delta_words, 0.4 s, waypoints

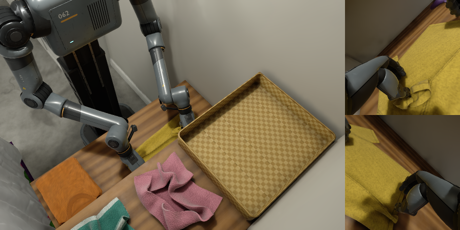R -124 1171 398, -8 99 8, 70 11 -71, 36, tips 17 21 124, 26 73 125, 6 73 125, -15 73 121. L 97 1198 566, 1 100 -4, -45 5 89, 34, tips 17 -22 124, 26 -72 125, 6 -72 124, -15 -72 121. Base. Camera 2010, 2 87 49, 100 -2 0

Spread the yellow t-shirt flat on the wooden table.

R right 9 up 9 near 10 tipnear 3 tipright 3 open 2t500500500i500501500m500501500r500501500 L right 9 down 1 near 17 tipnear 1 cw 1 tipright 1 open 1t500500500i500500500r500500500
